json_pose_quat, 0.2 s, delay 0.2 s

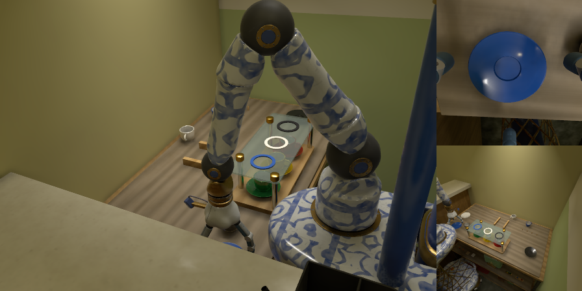R 330 118 83, 0 0 -100, -45 -89 0, 125, tips 0 -71 147, 60 35 147, -61 35 147. Base. Camera -33 746 839, 42 -74 -53, -89 -45 -7
{"arm": {"position": [0.330, 0.118, 0.083], "rotation": [0.002, 0.973, -0.231, 0.001], "gripper": 0.125, "thumb": [0.000, -0.071, 0.147], "index": [0.060, 0.035, 0.147], "middle": [-0.061, 0.035, 0.147]}, "base": [0.000, 0.000, 0.000]}

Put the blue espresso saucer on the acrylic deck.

{"arm": {"position": [0.331, 0.117, 0.071], "rotation": [0.000, 0.973, -0.232, 0.001], "thumb": [0.000, -0.070, 0.146], "middle": [-0.060, 0.035, 0.147]}}
